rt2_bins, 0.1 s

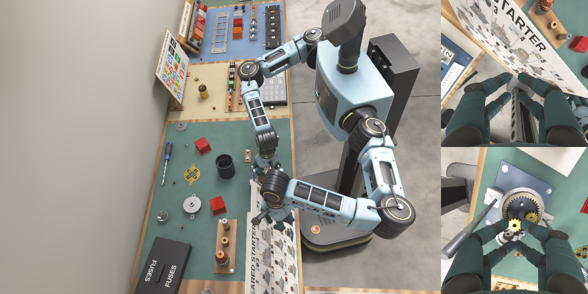R 366 78 904, 3 -9 -100, 99 16 1, 15, tips 19 -15 131, 19 16 130, -19 6 127, -19 -6 127. L 403 375 1079, 0 -1 -100, 47 -88 1, 9, tips 19 12 131, 19 -13 131, -19 -13 131, -19 13 131. Base. Camera 503 829 2124, 2 -60 -80, -97 18 -16

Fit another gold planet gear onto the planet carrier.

0 128 128 127 128 128 128 254 128 128 128 128 128 128 128 128 128 128 128 128 128 128 128 128 128 128 233 128 128 128 128 128 128 128 128 128 128 128 128 128 128 128
